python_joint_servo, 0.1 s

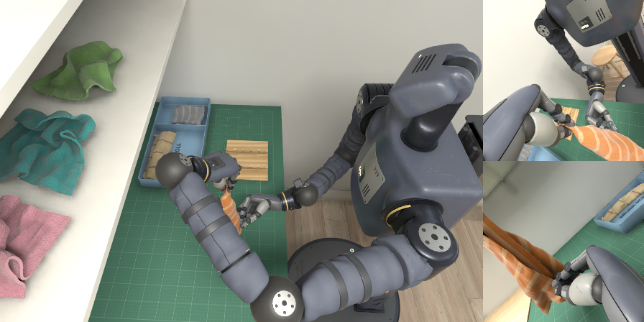R joints -2 15 -50 123 -48 -46 136, 448 44 925, 57 80 -17, 81 -58 0, 0, tips 15 41 125, 24 47 124, 7 51 127, -10 43 56, -22 42 51. L joints 94 27 -74 76 135 -97 -79, 484 55 1129, -3 -17 -98, 73 67 -14, 0, tips 11 -39 125, 23 -44 124, 7 -50 126, -10 -43 56, -22 -42 51. Torso joints 680. Base. Camera 425 547 1840, 3 -63 -78, -100 -5 0
right.servo_j([-0.032, 0.253, -0.873, 2.139, -0.835, -0.797, 2.375])
right.gripper.move(0.000)
right.move_thumb(0.015, 0.041, 0.125)
right.move_index(0.024, 0.047, 0.124)
right.move_middle(0.007, 0.051, 0.127)
right.move_ring(-0.010, 0.043, 0.056)
right.move_little(-0.022, 0.042, 0.051)
left.servo_j([1.649, 0.475, -1.291, 1.334, 2.351, -1.688, -1.375])
left.gripper.move(0.000)
left.move_thumb(0.011, -0.039, 0.125)
left.move_index(0.023, -0.044, 0.124)
left.move_middle(0.007, -0.050, 0.126)
left.move_ring(-0.010, -0.043, 0.056)
left.move_little(-0.022, -0.042, 0.051)
torso.move(0.680)
base.move(0.000, 0.000, 0.000)

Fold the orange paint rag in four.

right.servo_j([-0.023, 0.272, -0.880, 2.151, -0.829, -0.809, 2.385])
right.move_thumb(0.016, 0.058, 0.119)
right.move_index(0.022, 0.041, 0.122)
right.move_middle(0.006, 0.042, 0.122)
right.move_ring(-0.011, 0.042, 0.056)
right.move_little(-0.021, 0.041, 0.052)
left.servo_j([1.650, 0.474, -1.291, 1.333, 2.352, -1.689, -1.375])
left.move_thumb(0.017, -0.057, 0.119)
left.move_index(0.022, -0.041, 0.122)
left.move_middle(0.006, -0.043, 0.122)
left.move_little(-0.021, -0.042, 0.051)
